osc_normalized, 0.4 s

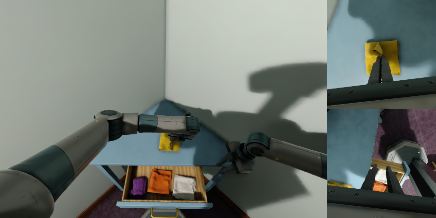R 372 -288 873, -1 24 -97, -100 -7 0, 29. L 551 -55 848, 26 27 -93, -2 -96 -28, 3. Base. Head 0 49. Camera 134 -3 1597, 66 0 -75, 0 -100 0

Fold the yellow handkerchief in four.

[0.000, 0.000, 0.000, 0.000, 0.000, 0.000, 0.55, -0.006, -0.086, -0.076, 0.000, 0.000, 0.000, 1.00, 0.000, 0.000, 0.000, 0.000, 0.000]
